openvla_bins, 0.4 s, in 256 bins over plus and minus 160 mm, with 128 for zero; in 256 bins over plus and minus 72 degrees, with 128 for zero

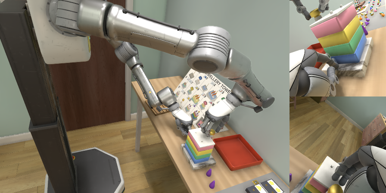R 296 151 826, -6 80 59, -95 14 -28, 40, tips 14 23 134, 26 79 136, 7 79 135, -11 44 71. L 198 209 992, 2 94 35, -82 -19 54, 0, tips 27 -85 102, 31 -118 131, 5 -44 71, -11 -41 63. Base. Camera 1550, 6 -81 -58

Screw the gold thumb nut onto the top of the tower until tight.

129 128 128 130 97 106 98 128 128 128 128 128 128 128 128 128 128 128 128 128 128 128 128 128 128 0 128 128 128 128 129 128 128 128 128 128 128 128 128 128 128
